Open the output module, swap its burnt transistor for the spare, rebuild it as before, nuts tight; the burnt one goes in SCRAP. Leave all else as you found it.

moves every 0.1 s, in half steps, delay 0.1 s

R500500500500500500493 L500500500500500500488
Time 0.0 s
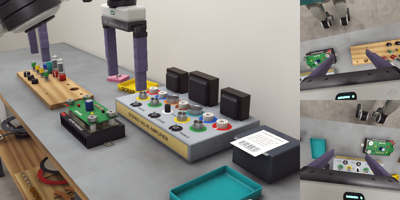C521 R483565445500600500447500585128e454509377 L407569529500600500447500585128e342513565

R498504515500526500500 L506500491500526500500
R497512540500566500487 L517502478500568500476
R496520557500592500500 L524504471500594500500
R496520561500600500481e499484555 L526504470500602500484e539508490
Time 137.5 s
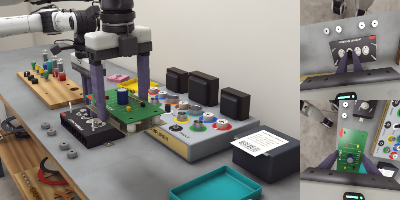C521 R483574421500600500582500557091e436504362 L454597484500600500444500583018e415539548

L517436558
L529464588502502499500
L536490607502502496500
L537502616502504496500
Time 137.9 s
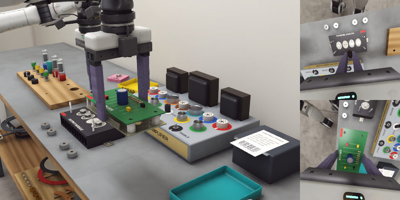C521 R483574421500600500582500557091e435504362 L459586498501600501445500584018e409536554

L537502616502504496500
L539500615
L539498615504502495500e473494521
L539500615504504495500
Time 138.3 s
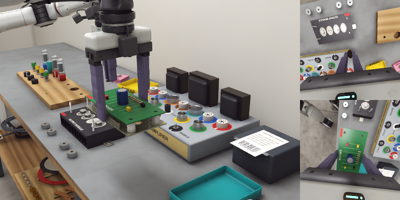C521 R483574421500600500582500557091e435505362 L468586523503600501447501585018e402536561

L539498615504504495500
L537498616
L539500615504502495500
L541500614504504495500
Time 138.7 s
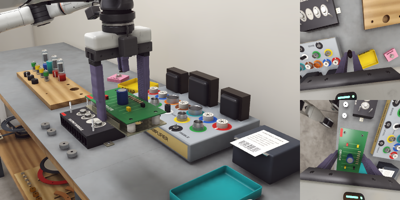C521 R483574421500600500582500557091e435505362 L476586549505600502449501586018e401536562

L540502612504504495500e518488484
L537518604504502495500
L532538589505502497500
L520568554
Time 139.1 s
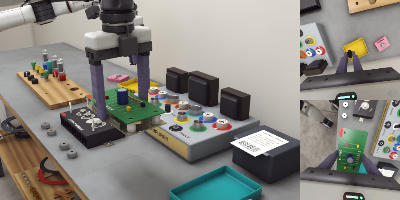C521 R483574421500600500582500557091e435504362 L484589572508600503451501587018e407536557

L510582520503500498500
L504556502
L502518499
hold
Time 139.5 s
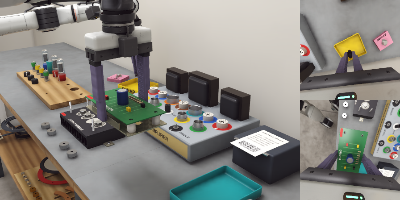C521 R483574421500600500582500557091e435504362 L486602577509600505451500587018e407541557

hold
L500500500
hold
L499518498
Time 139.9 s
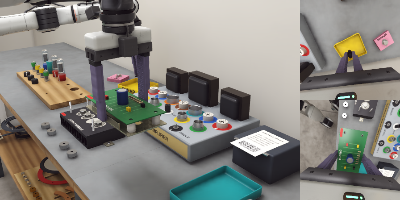C521 R483574421500600500582500557091e435504362 L486601577509599505451500587018e407541557

L499552498
L498564501
L498546501
L500522500500500500520
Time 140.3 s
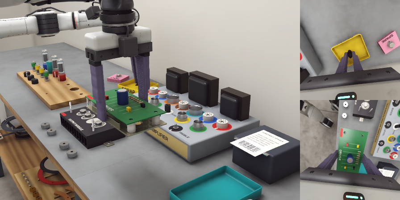C521 R483574421500600500582500557091e435504362 L486612577509600505451500587018e406546558

L500508500
hold
hold
hold
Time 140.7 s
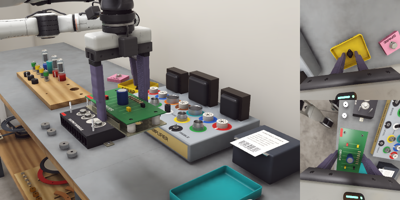C521 R483574421500600500582500557091e435504362 L486613577508600505451500587038e407547557

hold
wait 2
L498462501
L496426505502508499497
L486424518506540501500e488460510
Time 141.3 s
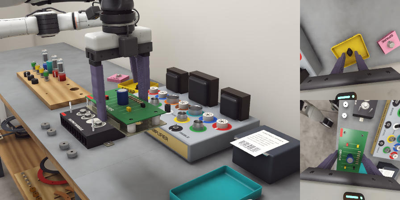C521 R483574421500600500582500557091e435504362 L486605577509599505453500588038e406544558

L475446535508576505500
L469472548509596506500
L467492549510602508497
L465500550511604510500
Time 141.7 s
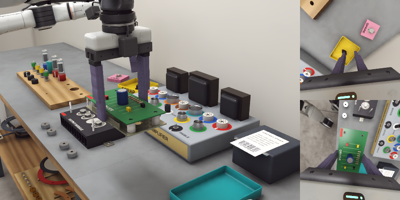C521 R483574421500600500582500557091e435505362 L479598586509599506517493598032e402540562

L465500550511606510500
L466500552510606508500e481494514
L466502552510606508497e481492514
L467500549510606508500
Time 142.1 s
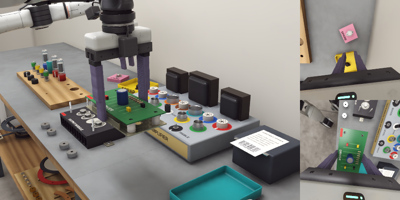C521 R483574421500600500582500557091e435505362 L472598598507599507582490556029e398539565

L465500550509604511500
L465500550509604511500
L467504549508604509497
L473518543507590507500
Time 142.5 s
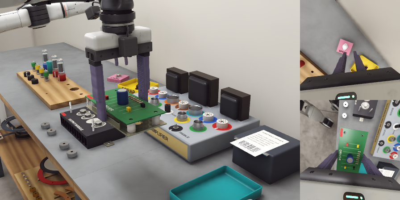C521 R483574421500600500582500557091e435505362 L465599608506599508598496481026e395539566

L480532532506570506500
L488524519505540504500
L497508507
hold
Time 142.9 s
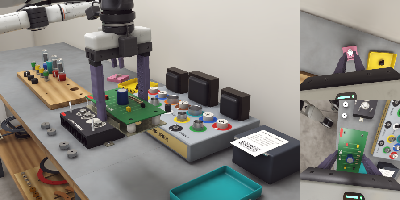C521 R483574421500600500582500557091e435505362 L462603613506599509586499450026e394541567

hold
L500518500500498500500
L500536500498496501500
L500534500
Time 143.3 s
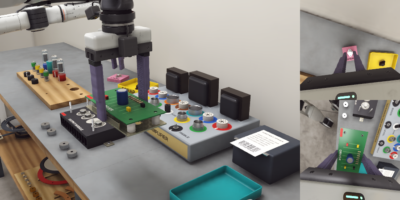C521 R483574421500600500582500557091e435505362 L462607613505599509587500451026e395543567

L500524500500498500500
L500520500
L500520500
hold
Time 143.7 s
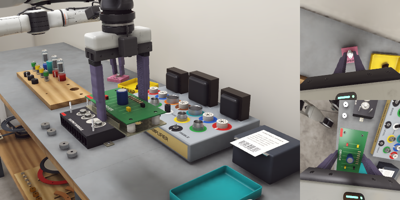C521 R483574421500600500582500557091e435505362 L462612613505599509588500452026e395545567

L500502500
L500500500500500500474
L500500500
hold
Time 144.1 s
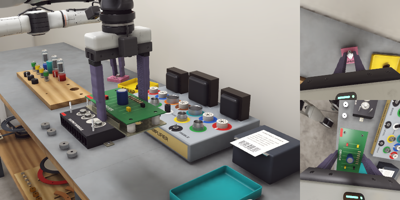C521 R483574421500600500582500557091e435505362 L462612613505599509588500452026e395546567

hold
hold
hold
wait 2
L500488500
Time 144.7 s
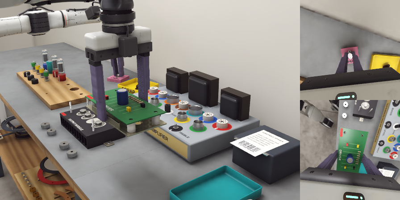C521 R483574421500600500582500557091e435505362 L462612613505599509588500452018e395546567

L498470501
Re499498498 L500436500e502464499
L499408494
L498408466500504500500
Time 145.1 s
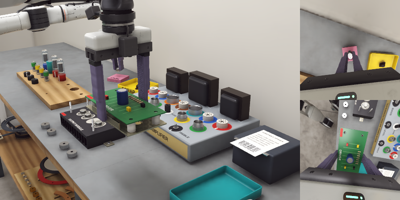C521 R483574421500600500582500557091e435505362 L462600612505599509588499452018e395539567

L496430437500506500500
L495462409498510501500
L494488388498512501500
L491500380498512501500
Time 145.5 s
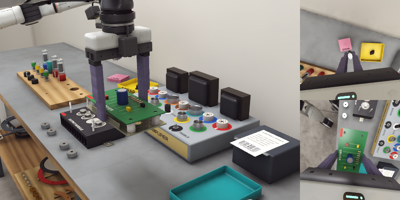C521 R483574421500600500582500557091e435505362 L462590594506599510584500446018e385537572

L490502379497512502500e478500509
L493502379497512502500e492494503
L494502378498512501500
L494502378498512501500
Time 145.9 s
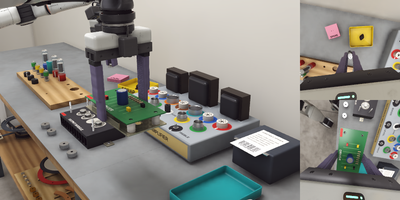C521 R483574421500600500582500557091e435505362 L460590568507599509579500438018e382537573

L493502379496512500500
L493502379496512500500
L494500378498512501500
L494500378498512501500e543492478
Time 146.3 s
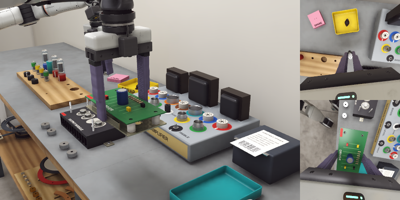C521 R483574421500600500582500557091e435505362 L458590542507599508573500431018e388537571

L494500381498512501500e543490475
L493500384498512501500e547492470
L494500381500514500500e555490460
L494500381500514500500
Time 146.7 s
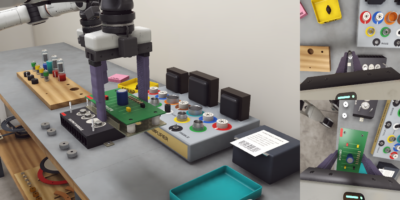C521 R483574421500600500582500557091e435505362 L457590516508599507566500425018e399535564

L494500381498512501500
L495500383497512499500
L494506388499512498500
L495528416499508498500
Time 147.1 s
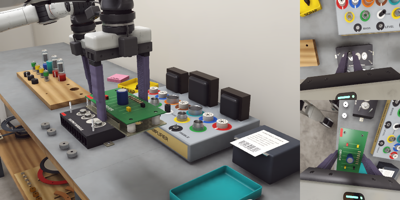C521 R483574421500600500582500557091e435505362 L455590491508599507559500419018e412534551

L496550448497506499500e524516471
L498552478
L500540496
L500522500
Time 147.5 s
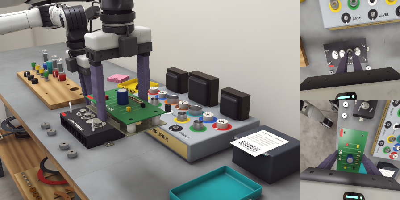C521 R483574421500600500582500557091e435505362 L455600484509599505556499417018e415538547

hold
hold
hold
L498508504
L498516504
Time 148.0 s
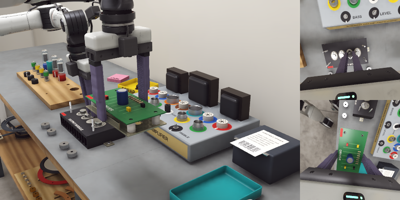C521 R483574421500600500582500557091e435505362 L455602484509599505556499417018e415539548

L497516502
L498512501
L500512500
L500512500
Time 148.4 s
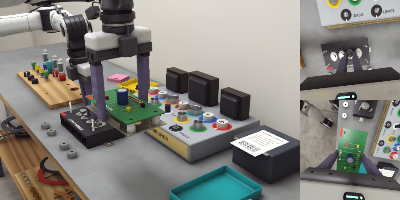C521 R483574421500600500582500557091e435505362 L454605484509599505556499417018e415541548

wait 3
L500500500500500500510
L500500500500500500507
hold
hold
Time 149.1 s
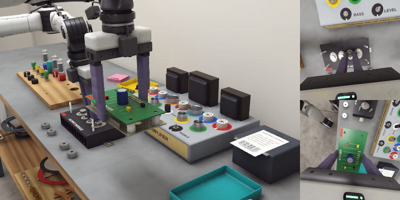C521 R483574421500600500582500557091e435505362 L454606484509599505556499417019e415541548

hold
hold
L498492501
L498478501
L500468500
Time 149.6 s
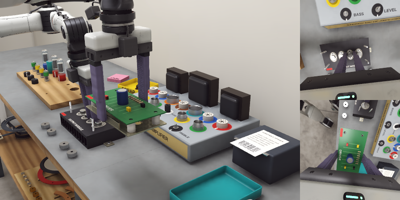C521 R483574421500600500582500557091e435505362 L454605484509599505556499417025e415540548

L500466500
L500472500
hold
L500498500
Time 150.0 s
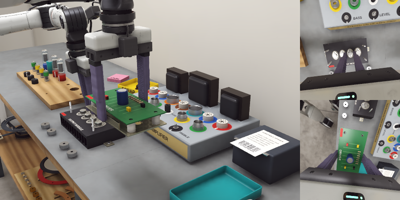C521 R483574421500600500582500557091e435505362 L454599484509599505556499417025e415538548

hold
hold
L493460504
R497496507 L485426514
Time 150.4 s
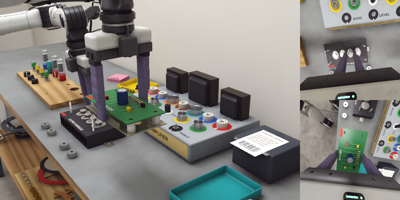C521 R483574421500600500582500557091e435505362 L454596485509599505556499417025e415536548

R482496532 L461434539499500503500e467468535
R470496561 L435464562499500506503e444484561
R463496577 L425478576498498504500e430498570
R463496580 L423480577498498504505e422500568
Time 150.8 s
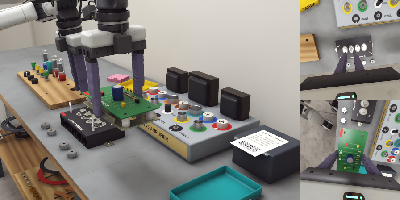C521 R478574432500600500582500557091e436503369 L442585496507600504557499418028e404532559

R463496577 L424480574499500506500
R462496576 L422480575499500506500
R462496576 L423480577499500506500
R463498577 L423478577499500506500
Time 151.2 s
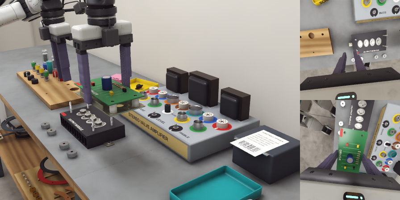C521 R470574449500600500583500557091e437502381 L426581513504600502557499418030e384533572

R463498577 L422478575499500506500
R462496576e491494565 L422480575499500506504
R462496576e487494565 L424480574499500506500
R464500574 L429480571499500506500
